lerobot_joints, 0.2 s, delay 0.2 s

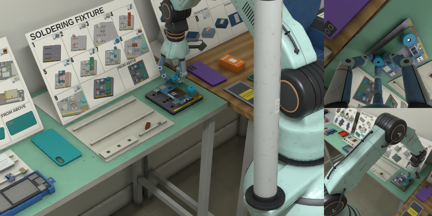R joints 11 42 90 2 41 -122, 527 -107 849, -1 0 -100, -34 94 0, 29, tips 0 -22 147, 19 12 147, -19 11 146. Torso joints 280. Base. Camera -574 972 1841, 59 -55 -59, -68 -74 1
{"j1.pos": 10.9, "j2.pos": 42.3, "j3.pos": 90.0, "j4.pos": 1.9, "j5.pos": 40.6, "j6.pos": -122.1, "grip.pos": 20, "thumb_x.pos": 0.0, "thumb_y.pos": -22.4, "thumb_z.pos": 146.8, "index_x.pos": 19.1, "index_y.pos": 11.7, "index_z.pos": 146.9, "middle_x.pos": -19.1, "middle_y.pos": 10.8, "middle_z.pos": 146.4, "t1.pos": 280.0, "forward.pos": 0.0, "left.pos": 0.0, "turn_left.pos": 0.0}

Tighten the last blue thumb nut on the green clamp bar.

{"j1.pos": 10.8, "j2.pos": 42.2, "j3.pos": 90.1, "j4.pos": 1.7, "j5.pos": 40.4, "j6.pos": -164.1, "grip.pos": 13, "thumb_x.pos": 0.0, "thumb_y.pos": -17.4, "thumb_z.pos": 146.8, "index_x.pos": 14.1, "index_y.pos": 8.7, "index_z.pos": 146.9, "middle_x.pos": -15.2, "middle_y.pos": 8.8, "middle_z.pos": 146.4, "t1.pos": 280.0, "forward.pos": 0.0, "left.pos": 0.0, "turn_left.pos": 0.0}
